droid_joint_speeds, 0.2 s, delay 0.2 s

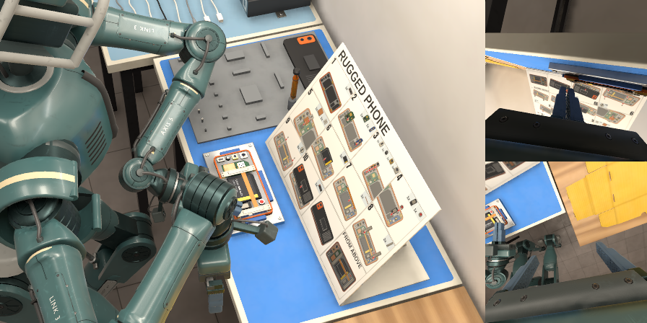R joints 105 81 -73 127 -68 113 -128, 300 -328 253, 0 0 -100, 0 -100 0, 110. L joints 75 0 -120 118 0 -103 -65, 378 -73 50, 90 -23 -37, 25 97 1, 3. Torso joints 340. Base. Camera 233 -949 1360, 11 60 -79, 99 -14 2

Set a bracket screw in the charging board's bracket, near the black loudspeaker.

[0.00, 0.00, 0.00, 0.00, 0.00, 0.00, 0.00, 0.00, 0.00, 0.00, 0.00, 0.00, 0.00, 0.00, 0.00, 1.00, 0.000, 0.000, 0.000, 0.00]
